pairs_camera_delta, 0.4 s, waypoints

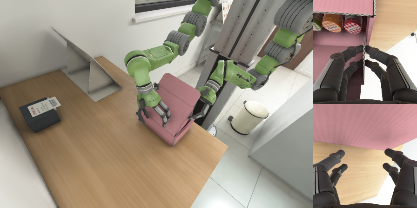R -6 69 629, 23 81 53, 87 7 -49, 85, tips 18 -50 147, 18 51 147, -18 51 147, -18 -51 147. L 149 55 643, -59 81 6, 73 56 -38, 0, tips 18 5 146, 18 -8 146, -18 -7 146, -18 5 146. Base. Camera 619, 11 -69 -72

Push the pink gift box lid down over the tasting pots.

R: position x=+4 y=+8 z=+18 rotation rx=-0.1 ry=+0.0 rz=+0.2 thumb thumb_x=+0 thumb_y=+0 thumb_z=+0 index index_x=+0 index_y=+0 index_z=+0 middle middle_x=+0 middle_y=+0 middle_z=+0 ring ring_x=+0 ring_y=+0 ring_z=+0 | L: position x=+0 y=+1 z=+0 rotation rx=+0.1 ry=-0.1 rz=+0.0 thumb thumb_x=+0 thumb_y=-22 thumb_z=-13 index index_x=+0 index_y=+32 index_z=-20 middle middle_x=+0 middle_y=+31 middle_z=-20 ring ring_x=+0 ring_y=-28 ring_z=-17 | base forward=+0 left=+0 turn_left=+0.0
